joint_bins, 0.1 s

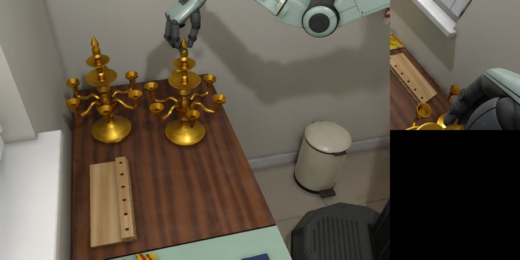R joints 11 47 68 28 -89 -46, 800 -35 390, 1 0 -100, 77 64 1, 16, tips 20 37 149, 31 72 150, 8 73 150, -13 52 67. Torso joints 830. Base. Camera 554 1018 1009, 14 -72 -68, -98 -20 0

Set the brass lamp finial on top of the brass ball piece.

128 128 128 128 128 129 3 128 128 128 128 128 128 128 128 128 128 128 128 128 128 128 128
